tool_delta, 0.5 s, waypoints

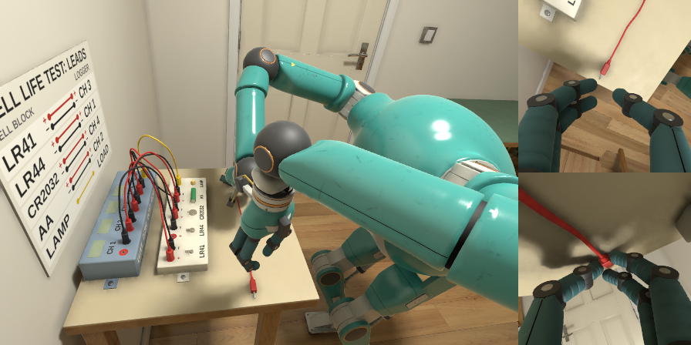R -25 508 711, -15 65 74, -94 -33 10, 2, tips 0 -10 144, 12 14 146, -12 4 146. L 35 401 344, -3 99 14, 82 -5 58, 17, tips 0 18 145, 12 -17 146, -12 -16 146. Base. Camera 526, 5 55 83, 100 -8 0

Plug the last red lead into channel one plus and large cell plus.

R501500501500500500498t500528483i500472486m500479487 L500500500500500500501t500500500i500501500m500500500 B500500500
